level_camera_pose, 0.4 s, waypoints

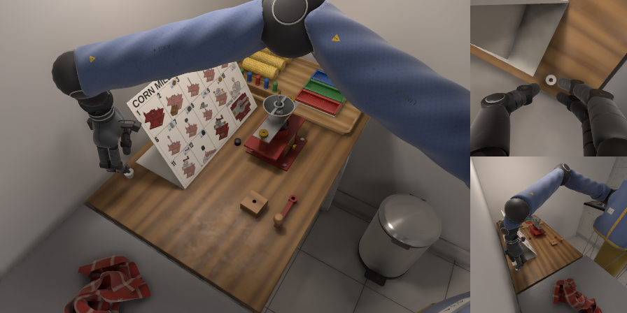R -313 785 645, 2 100 8, -14 8 -99, 31, tips 0 -28 176, 15 26 178, -15 26 178. Base. Camera 873, 0 77 64, 100 0 0
R422696411502600508486508401031t500500500i500500500m500500500 B500500500

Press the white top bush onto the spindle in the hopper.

R422711411502600508486508401031t500500501
